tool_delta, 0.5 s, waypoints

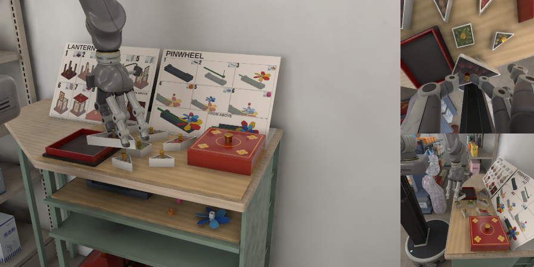R -233 356 931, -2 100 2, 72 3 -70, 9, tips 0 -18 176, 30 96 176, 0 14 178, -30 96 176. Camera 480, 0 37 93, 100 0 0

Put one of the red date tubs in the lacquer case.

R453382512503499500491t500507497i500500500m500491496r500500500
